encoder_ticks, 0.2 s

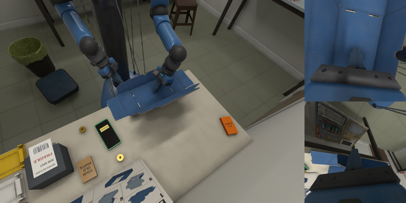R joints -3 -36 124 21 -65 -44, 296 -132 828, 38 35 -86, -67 74 1, 0. L joints -17 1 96 23 -89 107, 426 16 819, 0 -41 -91, -100 2 -1, 0. Torso joints 720. Base. Camera 773 -260 1453, -40 30 -87, 51 86 6
2017,1640,3456,2291,1308,1545,0,1851,2060,3136,2311,1034,3269,0,720,0,0,2048

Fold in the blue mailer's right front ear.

2030,1722,3461,2225,1158,1559,0,1853,2062,3115,2312,1043,3263,1,719,0,0,2048
